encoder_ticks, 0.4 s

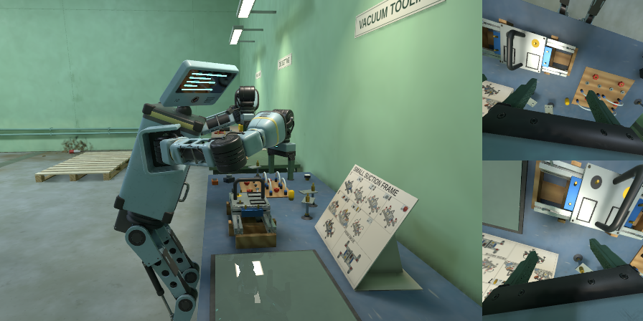R joints 115 54 -77 104 97 -106 23, 469 -292 239, -1 0 -100, -48 88 0, 100. L joints 127 8 -71 97 -70 108 -82, 366 -21 332, 0 0 -100, -5 100 0, 96. Torso joints 457. Base. Camera 235 -1422 529, 7 98 -20, 100 -7 -1
3362,2660,1170,3234,3157,841,2312,100,3488,2141,1235,3156,1246,3274,1115,96,457,0,0,2048

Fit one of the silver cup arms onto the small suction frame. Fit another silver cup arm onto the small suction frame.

3331,2500,1127,3070,3095,899,2127,65,3545,2340,1109,3283,1295,3173,1307,64,456,0,0,2048
